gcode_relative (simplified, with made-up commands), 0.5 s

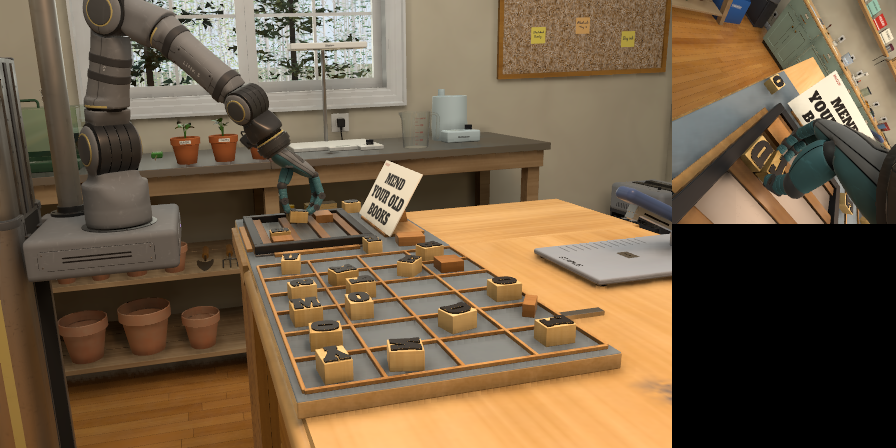R 407 -177 54, -12 -14 -98, 99 0 -12, 29, tips 13 19 104, 18 60 105, 3 60 105. Base. Camera 222 -1319 297, 21 95 -23, 97 -23 -4

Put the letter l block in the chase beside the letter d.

G91 G1 X-3.8 Y3.1 Z-6.1 A-0.2 B-6.7 C0.0 S14.2
